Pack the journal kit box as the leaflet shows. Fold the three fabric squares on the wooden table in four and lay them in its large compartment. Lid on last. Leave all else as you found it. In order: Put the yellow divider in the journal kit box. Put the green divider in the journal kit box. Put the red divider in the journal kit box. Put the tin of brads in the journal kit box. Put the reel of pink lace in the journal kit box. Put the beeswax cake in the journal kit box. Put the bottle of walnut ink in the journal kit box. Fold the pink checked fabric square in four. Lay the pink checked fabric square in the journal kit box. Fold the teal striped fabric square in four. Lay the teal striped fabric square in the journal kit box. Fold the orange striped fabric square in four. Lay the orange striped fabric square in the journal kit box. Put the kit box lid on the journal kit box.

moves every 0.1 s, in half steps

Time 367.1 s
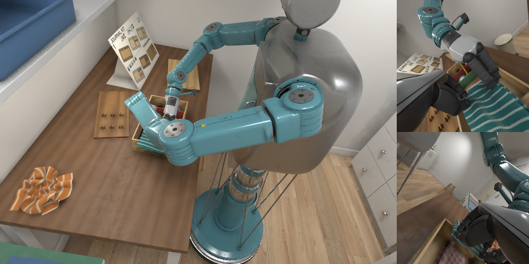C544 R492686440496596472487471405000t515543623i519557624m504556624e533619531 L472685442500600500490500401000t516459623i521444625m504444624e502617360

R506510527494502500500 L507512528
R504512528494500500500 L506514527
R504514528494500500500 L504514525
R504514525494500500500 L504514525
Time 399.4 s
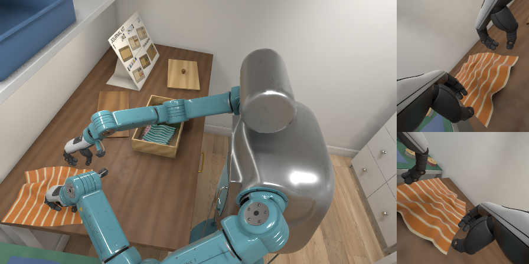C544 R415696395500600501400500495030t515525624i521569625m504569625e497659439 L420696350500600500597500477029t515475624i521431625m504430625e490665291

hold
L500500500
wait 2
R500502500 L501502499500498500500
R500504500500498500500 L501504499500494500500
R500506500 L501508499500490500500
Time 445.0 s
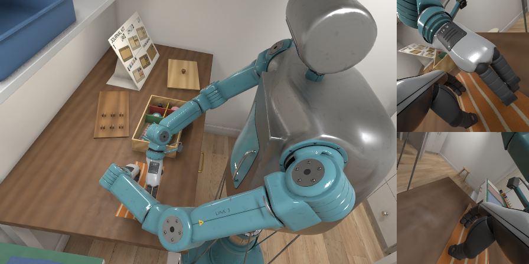C544 R485710381500600500489500401056t515511624i521582625m504582625e533645454 L464710383500600500491500400056t515489624i521418626m504418625e509640315

L501508499
Rm500501501 Lm500498500
R500508500t500503500i500498500m500498501 Lt500497500i500502499m500501500
Rt500508500i500495500m500498500 L499508499t500492500i500504500m500502500
Rt501517498i500490499m500496499 Lt501484499i500510499m500505500
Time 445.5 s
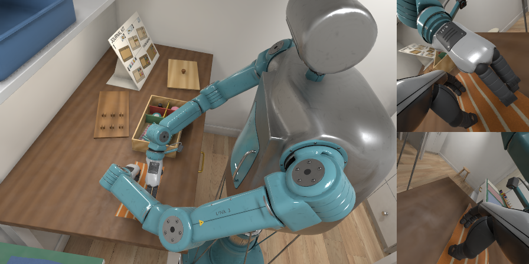C544 R485710380499600500489500401054t515512624i521580625m504581625e533645454 L464710383499600500491500400054t515488624i521420625m504419625e509640315

R500506503t501523497i500487499m500493499 Lt502477497i500514499m500507500
Rt502520496i500488498m500492499 Lt502479496i500514498m500508499
Rt501510498i500492499m500493500 Lt501488498m500507500
R500506503t500501500 Lt499499500i500504499m500505500
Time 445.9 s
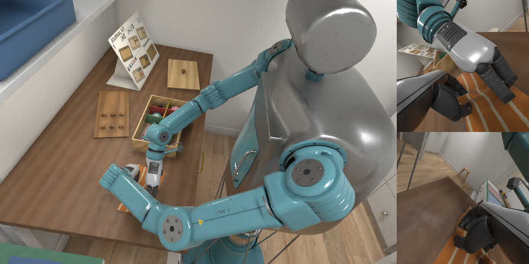C544 R485710381500600500489500401021t516534621i521567624m504572624e533645454 L464710384500600500491500400019t517465621i521434624m504428624e509640315

Rt499496502i500499501 Lt499504502i500501501m500503501
R500508503t499495502i500501501m500499501 L500506497t499505502i500499501
R500508503501500499500m500499501 L500508497t499504501m500501501
Rt500497501m500499501 Lm500501501
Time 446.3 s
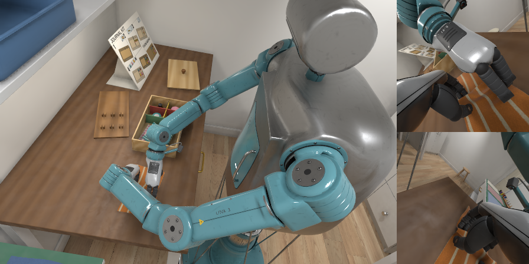C544 R485710380500600499489499401022t516531623i521566624m504570624e533645454 L464710384499600500491500400021t516469623i521435624m504431624e509640315

Rt500495501i500503501m500500501 Lt500505501i500497501m500500501
Rt499491502i500506501m500503501 Lt500508501i500493501m500496501
Rt499489502i500508501m500505501 Lt500511501i500491501m500494501
Rt500489502i500508501m500505501 Lt500510501i500491501m500494501
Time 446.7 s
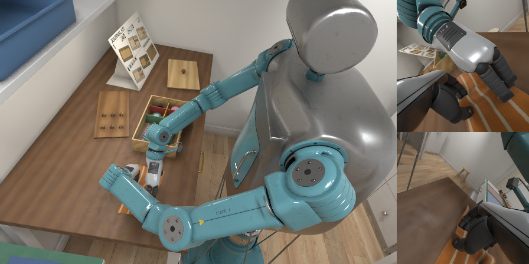C544 R485710380500600499489499401031t515526624i521571625m504572625e533645454 L464710383499600500491500400031t515476623i521430625m504429624e509640315

R500510503t500489501i500507501m500505501 Lt500509501i501492501m500494501
Rt500490500m500504500 Lt500508501i501493501m500495501
R502508504t500491500 L501508499i501494501m500495501
Rt500498500i501500500m500499500 Lt500501501i500499501m500500501
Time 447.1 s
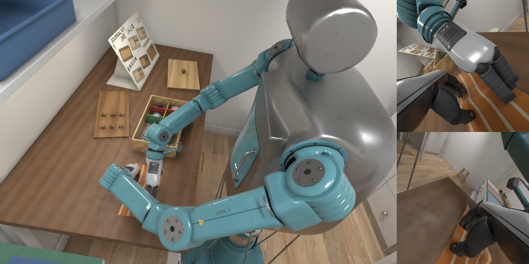C544 R485710380500600500489499401044t515517624i521575626m504576625e533645454 L464710384499600500491500400043t515482624i521425625m504425625e509640315

R500508503t500508500i500496500 Lt500493499i500503499m500501500
Rt501518497i500490498m500495499 Lt501483497i499509498m500504499
Rt502526494i500484496m500492498 Lt502475494i499515497m500507498
Rt502524493i500484496m500492498 Lt502478494i499514497m500508498
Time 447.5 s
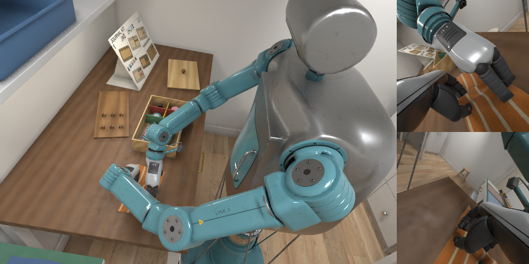C544 R485710381500600500489500401014t516537621i521563623m504569623e533645454 L464710384500600500491500400015t516463621i520436623m504430623e509640315

Rt501514496m500494499 Lt501485495i500511497m500507499
R500506500t500503500i500497500 Lt500495499i500505499m500505500
R500506500t500497502i500500501m500499501 L500506497t499503502i500500501m500501501
Rt500495503i500502502m500500502 Lt499507504i500498502m500500502
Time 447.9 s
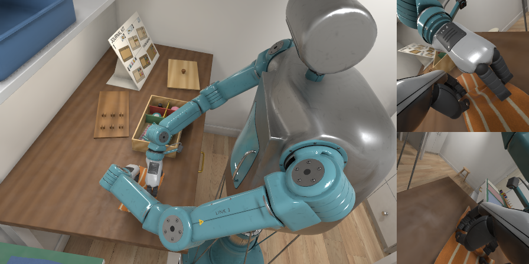C544 R485710380500600500489500401007t516540621i521558623m504564623e533645454 L464710383500600500491500400005t516458620i520441623m504436623e509640315

R500508503t499495502 L500508497t499507503
Rt499496502 Li500497502
Rt499495501i500504501m500501501 Lt500506502i500496502
Rt499492502i500507502m500503502 L500510497t500509503i501494502m500497502
R500508503t499489503i500508502 L500510497t499511503i501492502
Rt499489503i500508502m500504502 L500510497t499511502i501492501m500496501
